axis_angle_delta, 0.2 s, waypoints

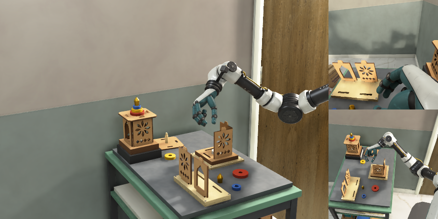R 585 -288 200, -13 66 -74, 98 19 0, 21, tips 15 29 124, 24 65 126, 6 65 125, -10 40 66, -22 39 59. Base. Camera 919 1224 748, -10 -95 -31, -99 12 -2

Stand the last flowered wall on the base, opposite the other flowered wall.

position: 2.9 2.6 -0.3; rotation: -0.26 -0.10 -0.96 1.6; gripper: 2.1; thumb: 0.0 0.0 0.0; index: 0.0 0.0 0.0; middle: 0.0 0.0 0.0; ring: 0.0 0.0 0.0; little: 0.0 0.0 -0.1
base: 0.0 0.0 0.0
